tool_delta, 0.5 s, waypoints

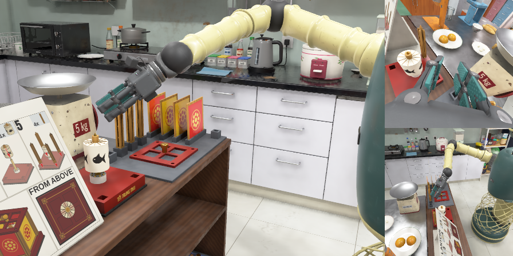R -223 280 1004, -79 56 -25, -31 0 95, 35. Base. Camera 468, 0 31 95, 100 -1 0

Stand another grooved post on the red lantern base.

R477531463463500525500 B500500500
